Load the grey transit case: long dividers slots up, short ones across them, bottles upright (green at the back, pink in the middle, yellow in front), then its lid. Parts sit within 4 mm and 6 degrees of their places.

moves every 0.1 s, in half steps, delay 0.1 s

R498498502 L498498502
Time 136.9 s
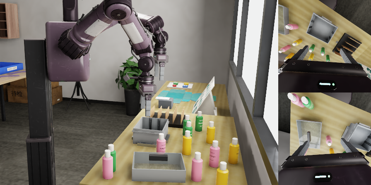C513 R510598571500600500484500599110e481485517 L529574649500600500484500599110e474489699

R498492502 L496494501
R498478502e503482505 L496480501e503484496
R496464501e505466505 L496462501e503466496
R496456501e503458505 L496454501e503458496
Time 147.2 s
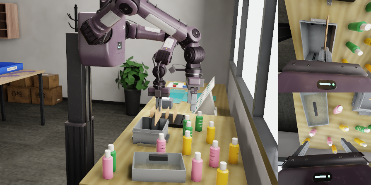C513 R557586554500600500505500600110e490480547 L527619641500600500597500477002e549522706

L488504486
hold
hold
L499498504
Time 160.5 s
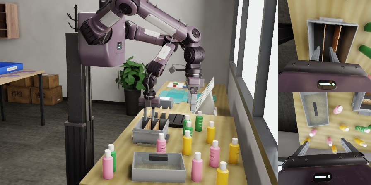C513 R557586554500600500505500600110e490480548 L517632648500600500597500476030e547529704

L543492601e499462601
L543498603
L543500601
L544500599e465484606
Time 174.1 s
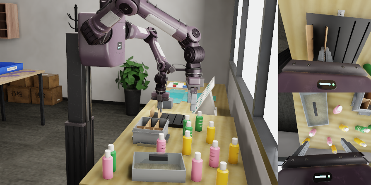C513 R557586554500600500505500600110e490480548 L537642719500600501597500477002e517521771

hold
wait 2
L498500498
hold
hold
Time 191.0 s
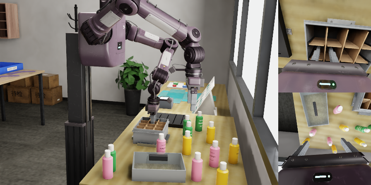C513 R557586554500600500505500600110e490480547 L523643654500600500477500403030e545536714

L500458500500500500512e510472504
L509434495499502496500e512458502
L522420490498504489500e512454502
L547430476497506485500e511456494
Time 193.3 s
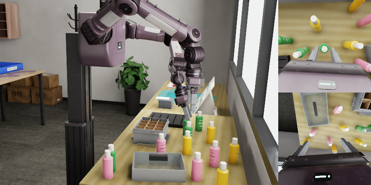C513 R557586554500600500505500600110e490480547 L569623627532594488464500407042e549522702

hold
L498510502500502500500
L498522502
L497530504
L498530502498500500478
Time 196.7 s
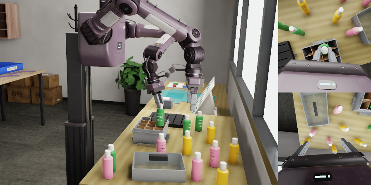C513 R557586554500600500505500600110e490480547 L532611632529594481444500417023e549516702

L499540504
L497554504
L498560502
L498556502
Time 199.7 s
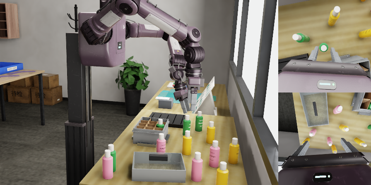C513 R557586554500600500505500600110e490480547 L572623656529594483451500413042e547515730

L498498502
hold
L498502502
L498512500498498500500e502504488
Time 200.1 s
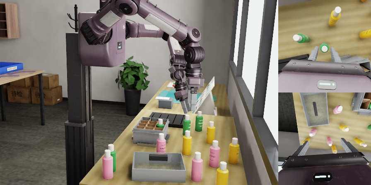C513 R557586554500600500505500600110e490480547 L572623656530594483450500413042e547515730

L498522500
L498528500
L498530502500500498478
L498526502
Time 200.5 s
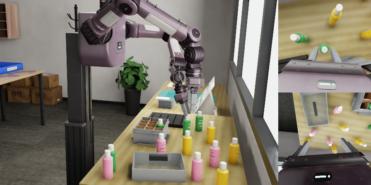C513 R557586554500600500505500600110e490480547 L572627655530594483451500413042e547517728

L498518502
hold
hold
hold
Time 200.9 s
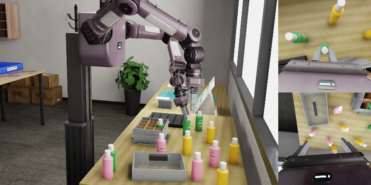C513 R557586554500600500505500600110e490480547 L571632655530594483451500413023e547520727

hold
L498500502500500500495
hold
hold
L498500500
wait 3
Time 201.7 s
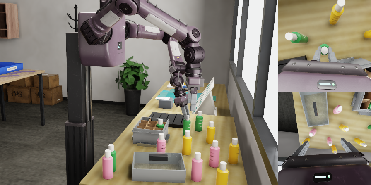C513 R557586554500600500505500600110e490480547 L571632655530594483451500413023e547520727

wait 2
L498480502
L496458501500498500500
L489428496
L473410493
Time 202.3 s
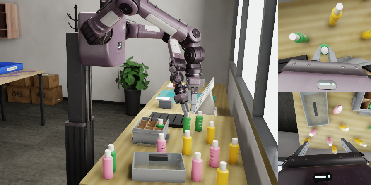C513 R558586554500600500505500600110e490480547 L571626655530594484452500412023e547517728

L451410487500498500500e502456500
L428424479e503460484
L411450472
L404474471500498500500
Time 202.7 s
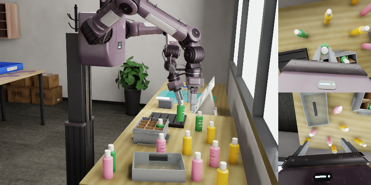C513 R557586554500600500505500600110e490480547 L559608651531594484453500412023e547508729

L402490471
L408500472
L428508479
L455510490
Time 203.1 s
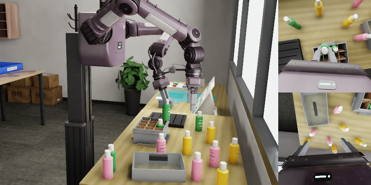C513 R557586554500600500505500600110e490480547 L539606645531594484453500412023e549509716

L478506498
hold
hold
hold
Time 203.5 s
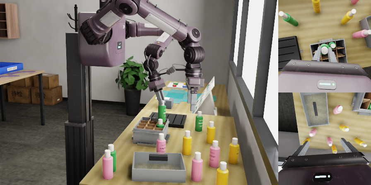C513 R557586554500600500505500600110e490480547 L535608644531594484454500411023e550511711

L500504502
L499514504e500502500
L499522504
L497526504
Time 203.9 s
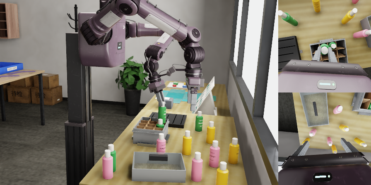C513 R557587554500600500505500600110e490480548 L535610644531594484453500411023e550512711

L497542504
L497558504
L497560504
L497554504
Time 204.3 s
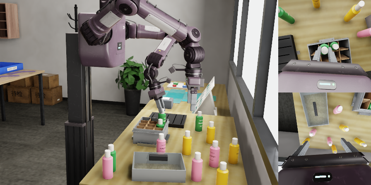C513 R557586554500600500505500600110e490480548 L535621644531594484453500411023e549518710

L497540504
L498528502500500500512
L498518502
L498510502
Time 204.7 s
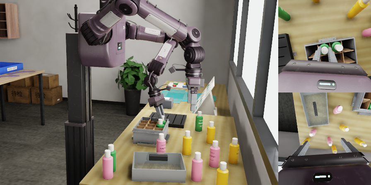C513 R557586554500600500505500600110e490480548 L535630644531594484454500411023e549524709

L498504502
hold
hold
hold
hold
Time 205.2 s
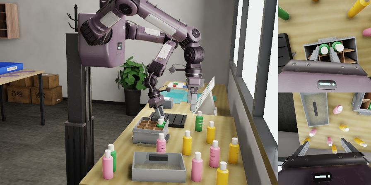C513 R557586554500600500505500600110e490480548 L535631644531594484454500411035e549525709

hold
hold
hold
L499498504
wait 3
L498478502
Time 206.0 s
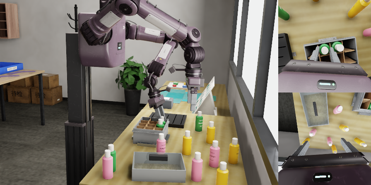C513 R557586554500600500505500600110e490480548 L535631644531594484454500411035e549525709

L501458504498498500507e501472506
L514450511
L531448520500496500500
L557460536502492500500
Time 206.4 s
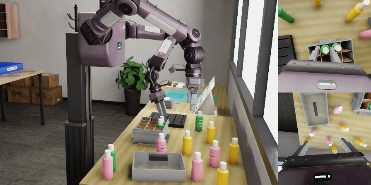C513 R557586554500600500505500600110e490480548 L537622645531594484455500411042e549519711

L581478547500492500500
L592492553500492500500
L592498555500490500500
L592498553500490500500e489486549
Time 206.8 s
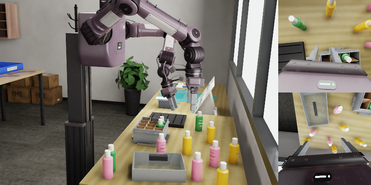C513 R558586554500600500505500600110e490480547 L558618657532594487462500408042e547512729

L590500552500492500500e489488541
L590502552500492500500e491492531
L590504552500492500500
L587508550500492498500
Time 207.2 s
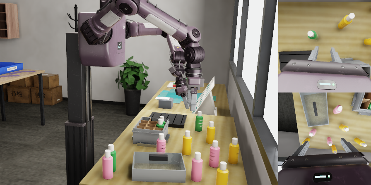C513 R557586554500600500505500600110e490480547 L577619667532594489467500406042e545510735

L580510544500492498500
L555516532500494500500
L531516520500496500500
L510508510
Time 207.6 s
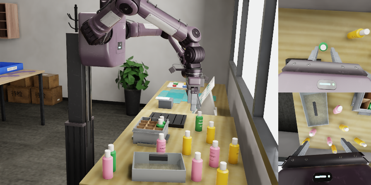C513 R558586554500600500505500600110e490480547 L592622675532594490472500404042e544512738

L502500502
hold
hold
hold
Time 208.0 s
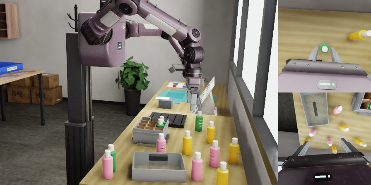C513 R557586554500600500505500600110e490480547 L593623676533594491472500404042e544512737

hold
hold
L496498499
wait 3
L498512500
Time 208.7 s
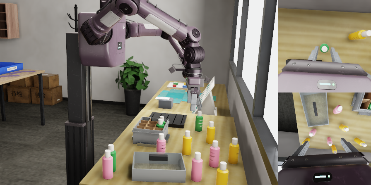C513 R557586554500600500505500600110e490480547 L593623675533594491472500404042e544512737

L496524499498498500500e500528498
L496532499e501534496
L498532502500500500478e502530488
L498526502e502522488
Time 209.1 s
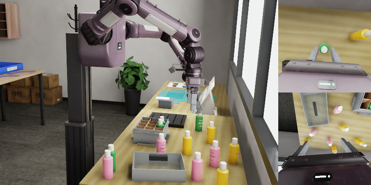C513 R557587554500600500505500600110e490480547 L593629675533594490473500404042e544517737

L498516502e504508487
L496508501e504504489
Le501506496
hold
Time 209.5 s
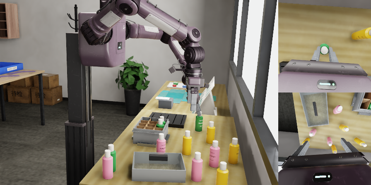C513 R557586554500600500505500600110e490480547 L593632675533594490473500404023e545519736

hold
hold
L498500502500500498495
hold
L498500502500500500500
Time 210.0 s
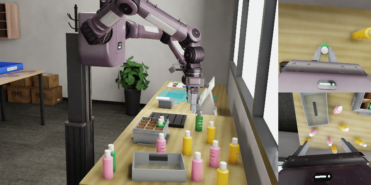C513 R557586554500600500505500600110e490480547 L593632675533594490473500404023e544520736

hold
hold
L498482502500498500500
L494460501500496500500
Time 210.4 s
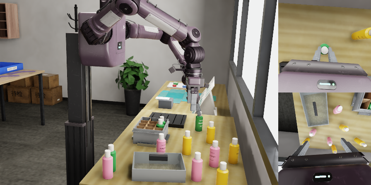C513 R557586554500600500505500600110e490480547 L593632675533594490473500404023e544520736

L487434496500492500500
L471420493500488500500
L452420484500486500500e501464504
L433430478500484500500e505470495
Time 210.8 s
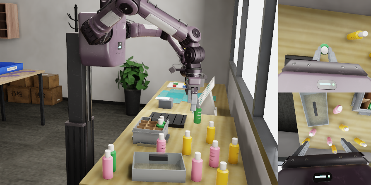C513 R558586554500600500505500600110e490480547 L588617674534594492480499402023e543514740

L420446472500484500500e507480485
L412464470500484500500e510492475
L406478467500486500500e517498460
L404488467500486500500e519502449
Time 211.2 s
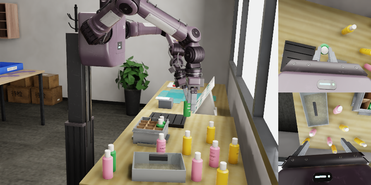C513 R557586554500600500505500600110e490480547 L570607668534594496492499400023e544509738

L404494469500484500500e522504435
L404498467500486500500e521486412
L406502467500486500500e516466397
L415504473500486502500e506458394
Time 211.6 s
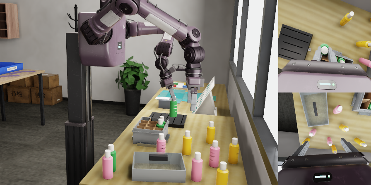C513 R557586554500600500505500600110e490480547 L550606660535594500502499400023e548508724

L438506483502490502500e500478419
L461506491500492500500e498500451
L480506499
hold
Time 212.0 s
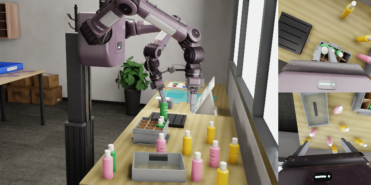C513 R557587553500600500505500600110e490480547 L537608656535594503510500400023e549502705

hold
hold
L498506502500502500500
L500514502
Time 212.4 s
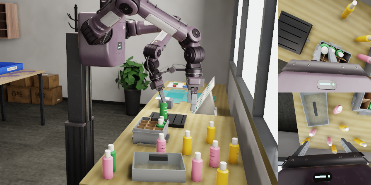C513 R558586554500600500505500600110e490480548 L538608656534594503510499400023e549503705

L499520504
L499528504
L497544504
L498556502
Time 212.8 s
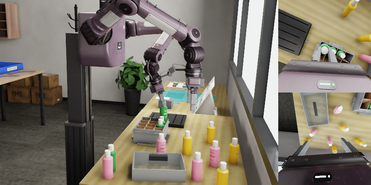C513 R557586554500600500505500600110e490480547 L538614657534594503509499400023e549506704

L498558502
L498554502
L497542504
L497530504500500500512
